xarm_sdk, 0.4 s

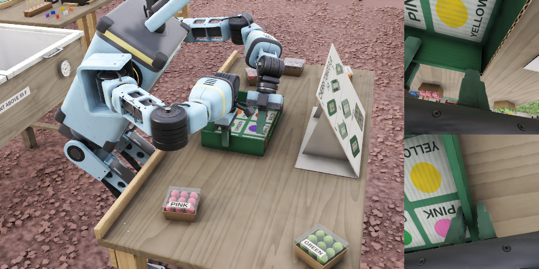R 421 -184 839, 0 -1 -100, -11 -99 1, 17. L 529 -174 885, -8 -56 -83, 99 -13 0, 0. Base. Camera 644 -1392 1636, -21 82 -53, 97 22 -4
right.set_servo_cartesian([421.0, -184.3, 839.1, 179.7, -0.3, -6.4])
right.set_gripper_position(131)
left.set_servo_cartesian([528.6, -173.9, 885.3, -179.8, 34.3, 82.6])
left.set_gripper_position(0)
base.move(0.0, 0.0, 0.0)

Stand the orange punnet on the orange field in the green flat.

right.set_servo_cartesian([415.9, -184.2, 861.0, 179.7, -0.3, -6.4])
right.set_gripper_position(263)
left.set_servo_cartesian([534.6, -156.2, 897.8, -181.2, 32.1, 79.3])
base.move(0.0, 0.1, 0.0)
